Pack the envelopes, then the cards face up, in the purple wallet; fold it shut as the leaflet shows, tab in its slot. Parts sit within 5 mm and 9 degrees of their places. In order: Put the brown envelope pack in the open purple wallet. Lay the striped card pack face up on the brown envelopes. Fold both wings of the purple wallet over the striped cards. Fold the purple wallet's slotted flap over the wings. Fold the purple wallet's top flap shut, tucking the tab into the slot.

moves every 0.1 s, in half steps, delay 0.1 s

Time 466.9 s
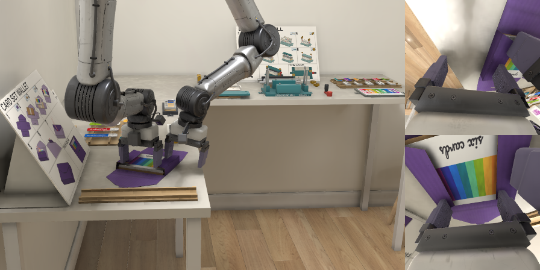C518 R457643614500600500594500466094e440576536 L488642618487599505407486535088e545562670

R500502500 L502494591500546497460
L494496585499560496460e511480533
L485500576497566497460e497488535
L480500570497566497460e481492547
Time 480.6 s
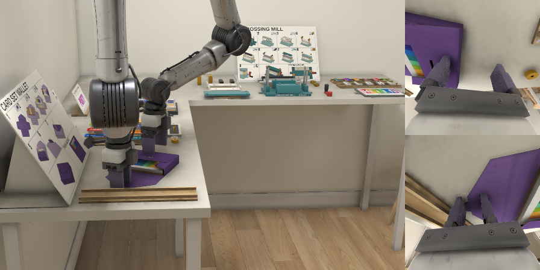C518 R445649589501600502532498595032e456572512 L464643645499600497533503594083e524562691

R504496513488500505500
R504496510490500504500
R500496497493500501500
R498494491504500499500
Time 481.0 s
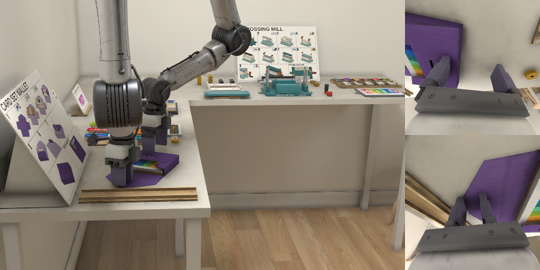C518 R446648591498600494532507594030e457573517 L464643645499600497533504594084e524562691

R494494484514500495500
R494500481519500494500
R496508487516500494500
R500508497510500496500
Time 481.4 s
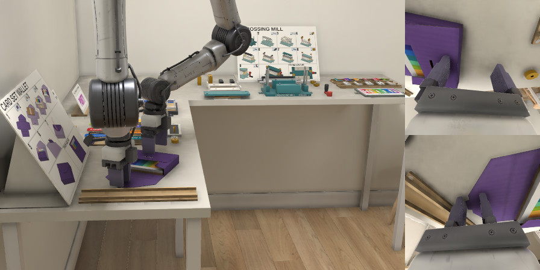C518 R445648588501600503532497595030e455572512 L464643645499600497533504594084e524562691

R501506504506500497500
R502504509500500500500
R504500510496500501500
R505500512490500504500
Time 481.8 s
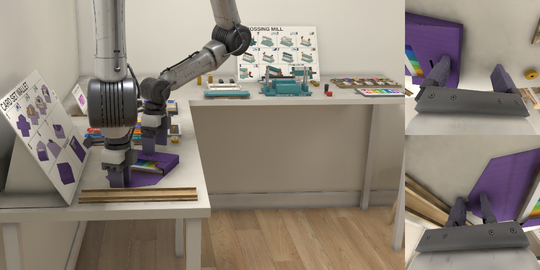C518 R445649588502600505532495594031e455571511 L464643645499600497533504594084e524562691

R504498513487500504500
R505494514490500504500
R505494514496498501500
R501494504503498500500
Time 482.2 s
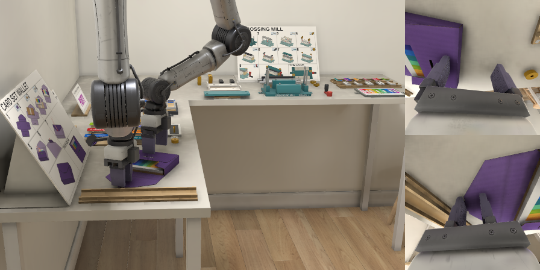C518 R446648591499600498532502595030e456573515 L464643646499600497533504594085e524562691

R500494503510500496500
R503498506512500495500
R503502506509500498500
R503504506507500499500
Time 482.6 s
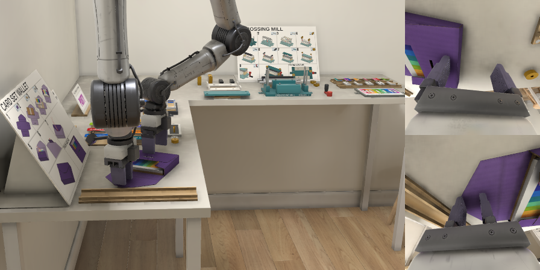C518 R446647592502600503532496595030e456572514 L464643645499600497533504594084e524562691

R501506504
R500506503
R501506501
R500504500
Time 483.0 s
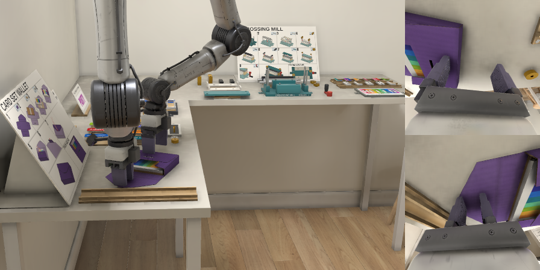C518 R447648593502600506532494595030e456573514 L464643645499600497533504594084e524562691

R500502500
R501494499
R499484496
R496480487497500500500
R491482476494500503470e504494483
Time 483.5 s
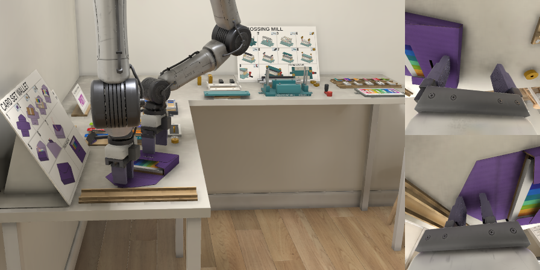C518 R447646592502600505532494595030e456572514 L464643645499600497533504594084e524562691

R486488456491500502500e500490470
R481494441491500502500e493486460
R482502448491500502500e493488469
R490504468494500503500
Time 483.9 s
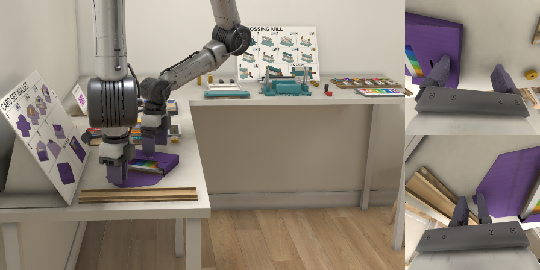C518 R444644583500600500532500595016e455570508 L464643645499600497533504594084e524562691

R496504487496500501500
hold
R499500499
hold
hold
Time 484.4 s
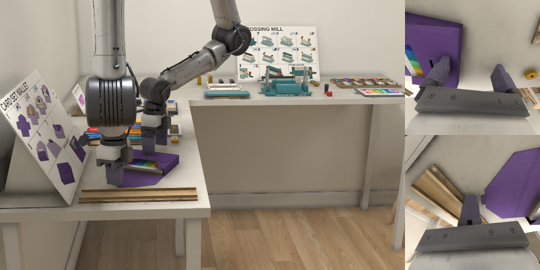C518 R443645581499600497532503595000e455570506 L464643645499600497533504594084e524562691

hold
R508500509504500499530
R513502518507500499500
R516502523509500498500
R513502520509500498500
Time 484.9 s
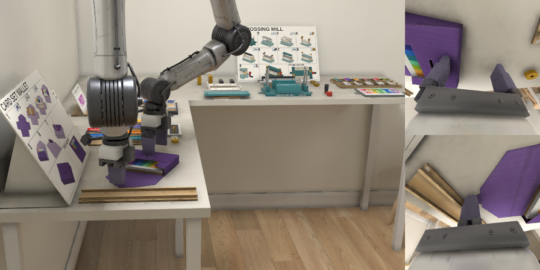C518 R445645583500600501532499595002e456570507 L464643645499600497533504594084e524562691

R511500517509502498500
R509502510506502497500
R504506507
R503512503501500499500
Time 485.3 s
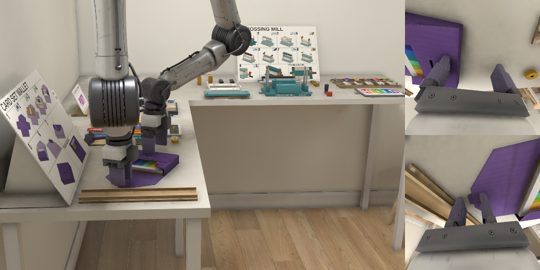C518 R447646586502600505533494594030e456570508 L464643645499600497533504594084e524562691

R501516501
R500516500
R500512500
R500510500
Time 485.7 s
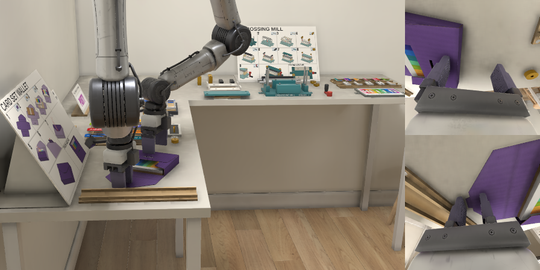C518 R447648587502600506533494594030e456571509 L464643645499600497533504594084e524562691

R503506503
R504506507
R504506510
R505504514
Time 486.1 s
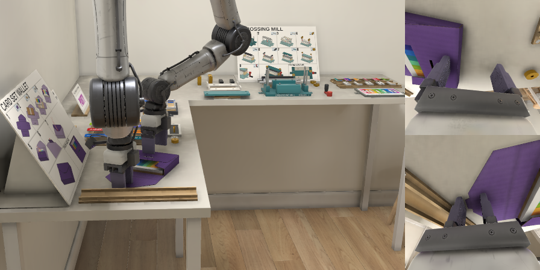C518 R447649587502600505533495594032e456571510 L464643645499600497533504594084e524562691

hold
hold
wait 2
R504504510504500499500
R505502512507500499500
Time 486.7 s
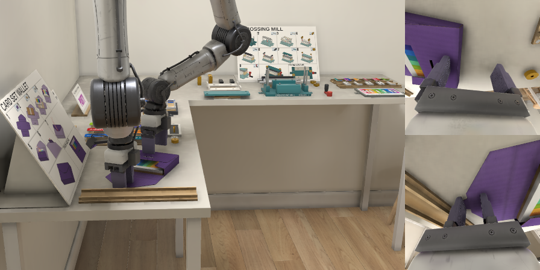C518 R447649588502600504533495594032e457571511 L464643645499600497533504594084e524562691

R505502514
R506502516
R506502516506500497500
R505502514506500497507
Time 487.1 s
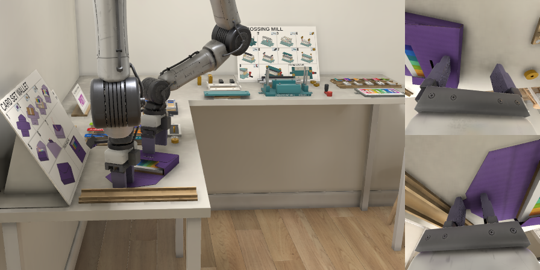C518 R447649588502600505533495594033e457571511 L464643645499600497533503594083e524562692

hold
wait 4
R504502513500500500500
R502500511493500504500
R504498513488500505500
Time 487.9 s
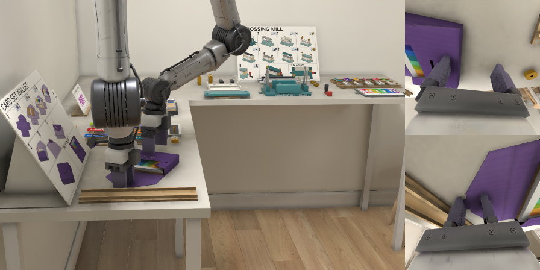C518 R448649589501600503533496594033e457571512 L464643646499600497533503594083e524562692

R504496513486500505500
R504496513489500502500
R500496500490500504500
hold
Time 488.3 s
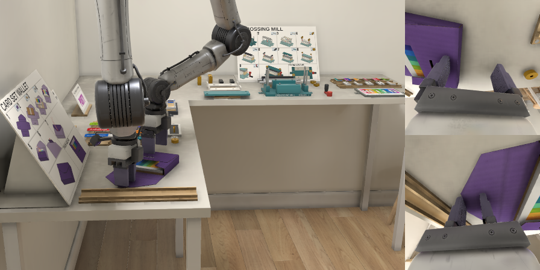C518 R448648590498600494533506594030e458573517 L464643646499600497533503594084e524562691

hold
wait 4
R500502497
hold
hold
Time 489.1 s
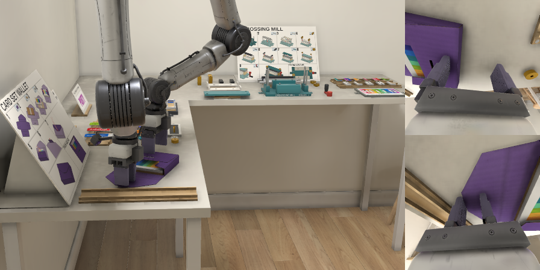C518 R448648590497600493533507594030e458573517 L464643646499600497533503594084e524562691

hold
R500502497 L501506499
R499506499 L503504500
R501506501 L503504503
R503504506 L504504507
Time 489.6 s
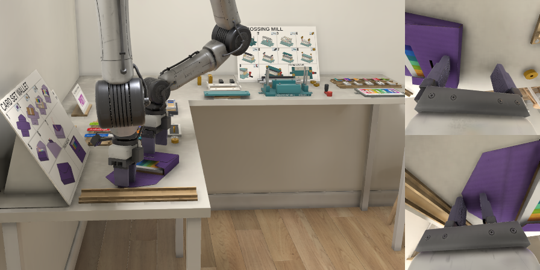C518 R448648590497600494533507594030e458573517 L464643646499600497533503594084e524562691

R504504510 L505506509
R505504514 L507506513
R506504516 L506506516
R505504514 L507506513
